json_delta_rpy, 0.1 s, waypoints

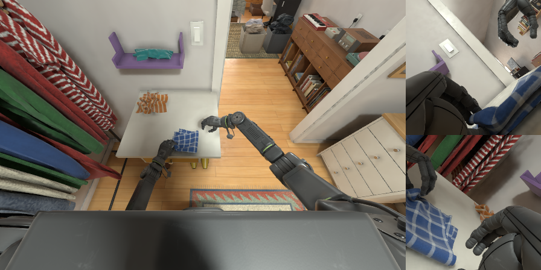R 561 -21 902, 11 36 -93, 29 88 37, 26, tips 13 20 104, 17 59 105, 4 59 105, -10 59 102, -23 61 92. L 486 165 845, 70 -29 -65, -60 24 -76, 12, tips 13 -27 105, 18 -52 105, 3 -52 105, -11 -51 102, -23 -54 92. Base. Head 0 57. Camera 123 1 1529, 54 0 -84, 0 -100 0

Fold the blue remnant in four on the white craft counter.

{"right": {"position": {"x": -0.2, "y": -0.1, "z": 0.1}, "thumb": {"thumb_x": 0.1, "thumb_y": -0.3, "thumb_z": 0.1}, "index": {"index_x": 0.0, "index_y": -0.7, "index_z": 0.9}, "middle": {"middle_x": 0.0, "middle_y": 0.2, "middle_z": 0.0}, "ring": {"ring_x": 0.0, "ring_y": 0.4, "ring_z": 0.0}, "little": {"little_x": 0.1, "little_y": -0.1, "little_z": 0.0}}, "left": {"position": {"x": -2.7, "y": 1.6, "z": -3.8}, "rotation": {"roll": -0.2, "pitch": 0.1, "yaw": 0.1}, "grip": 0.01, "thumb": {"thumb_x": 0.0, "thumb_y": -6.4, "thumb_z": 0.0}, "index": {"index_x": 0.0, "index_y": 6.9, "index_z": 0.0}, "middle": {"middle_x": 0.0, "middle_y": 6.4, "middle_z": 0.0}, "ring": {"ring_x": 0.0, "ring_y": 7.8, "ring_z": 0.0}, "little": {"little_x": 0.0, "little_y": 6.9, "little_z": 0.0}}, "base": {"forward": 0.3, "left": -0.4, "turn_left": 0.0}, "head": {"pan": 0.2, "tilt": -0.6}}
